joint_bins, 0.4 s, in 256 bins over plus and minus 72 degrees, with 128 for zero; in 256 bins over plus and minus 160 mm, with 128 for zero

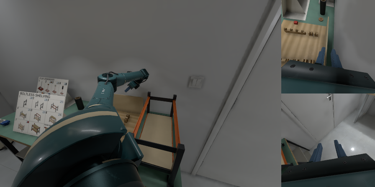R joints 67 79 -17 127 -91 91 31, 406 -326 449, 75 14 -65, 21 -98 2, 40. L joints 109 76 -116 57 -124 101 107, 322 758 242, -45 53 -72, 76 65 0, 20. Torso joints 473. Base. Head 61 27. Camera 74 80 571, 43 78 -45, 87 -49 0

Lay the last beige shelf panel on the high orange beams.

128 128 128 128 128 128 128 92 120 127 128 113 134 121 127 47 128 128 128 128 128 128
